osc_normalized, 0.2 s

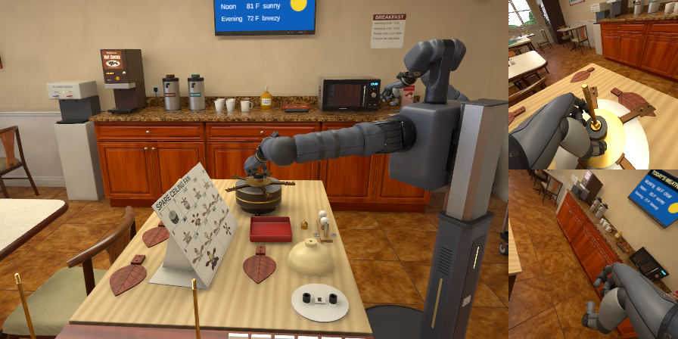R 520 -369 1174, 17 0 -98, 98 0 17, 16, tips 18 25 107, 17 69 108, 7 44 74, -10 40 66, -22 39 60. L 605 360 916, 23 -39 -89, -86 -51 1, 34, tips 16 -13 125, 15 -80 125, 7 -44 74, -10 -41 65, -21 -40 59. Base. Camera -645 1157 1437, 81 -50 -32, -53 -85 -1

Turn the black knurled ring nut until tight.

[0.000, 0.000, 0.000, 0.000, 0.000, 0.000, 0.66, 0.000, 0.000, 0.000, 0.000, 0.000, 0.000, 0.000, 0.000, 0.000, 0.000, 0.000, 0.000, 0.000, 0.000, 0.000, -0.001, 0.001, 0.003, 0.000, -0.006, 0.471, 0.31, 0.000, 0.000, 0.000, 0.000, 0.000, 0.000, 0.000, 0.000, 0.000, 0.000, 0.000, 0.000, -0.005, 0.007, 0.003, 0.000, 0.000, 0.000]
